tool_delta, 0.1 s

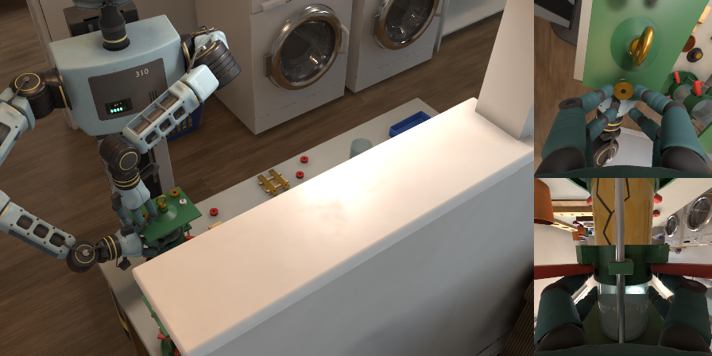R -280 1188 989, 81 21 54, -56 0 83, 68, tips 19 -42 131, 19 43 131, -19 38 131, -19 -38 131. L -332 1098 946, 0 100 0, 79 0 -62, 22, tips 19 19 131, 19 -19 131, -19 -16 131, -19 16 131. Base. Camera 1343, -1 71 70, 100 2 0

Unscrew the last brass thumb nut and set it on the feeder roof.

R500500500500499500485t499534494i505450483m505454482r505546483 L501505500500500469482t500488495i500520492m500519492r500482492 B500500500
